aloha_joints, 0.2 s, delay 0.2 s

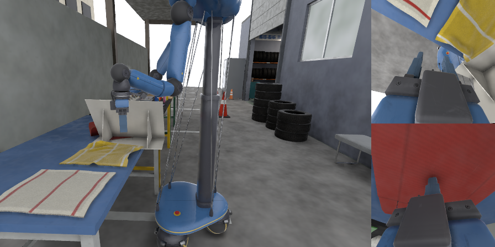R joints -8 24 48 0 -71 -142, 543 -148 828, 0 0 -100, 50 86 0, 0. L joints 50 3 106 0 -109 -34, 318 496 992, 0 0 -100, 26 -96 0, 50. Torso joints 841. Base. Camera 85 1308 1232, -4 -97 -26, -100 3 3
[0.864, 0.052, 1.857, -0.005, -1.910, -0.598, 0.54, -0.145, 0.412, 0.833, 0.001, -1.245, -2.470, 0.00, 0.841, 0.000, 0.000, 0.000]

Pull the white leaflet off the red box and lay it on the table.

[0.861, 0.054, 1.854, -0.006, -1.910, -0.595, 0.54, -0.144, 0.460, 0.692, 0.001, -1.154, -2.471, 0.00, 0.841, 0.000, 0.000, 0.000]
